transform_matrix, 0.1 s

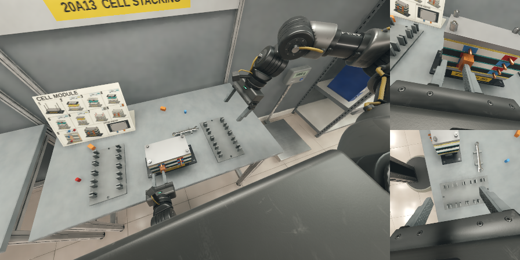R 452 -324 1174, 7 38 -92, 100 1 8, 100. L 373 54 954, 94 -3 -35, -3 -100 0, 34. Base. Camera 116 -26 1599, 55 -21 -81, -35 -94 0
right matrix: -0.037 0.997 0.075 0.452 0.926 0.006 0.377 -0.324 0.375 0.083 -0.923 1.174; gripper: 0.100
left matrix: 0.347 -0.031 0.937 0.373 -0.013 -1.000 -0.028 0.054 0.938 -0.003 -0.347 0.954; gripper: 0.034
base: 0.000 0.000 0.000

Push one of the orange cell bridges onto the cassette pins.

right matrix: -0.036 0.997 0.073 0.454 0.926 0.006 0.377 -0.324 0.375 0.082 -0.923 1.173
left matrix: 0.346 -0.030 0.938 0.374 -0.013 -1.000 -0.027 0.053 0.938 -0.003 -0.346 0.954
